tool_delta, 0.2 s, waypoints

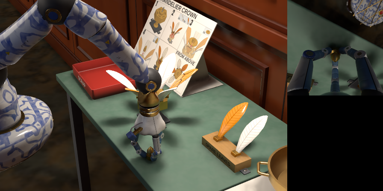R -11 878 1185, 0 100 -1, -39 1 92, 22, tips 0 -19 146, 17 10 146, -17 10 145. Base. Camera 1694, -2 49 87, 100 4 0

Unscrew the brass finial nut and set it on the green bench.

R500500501500500500486t500513494i484488490m515491492 B500500500
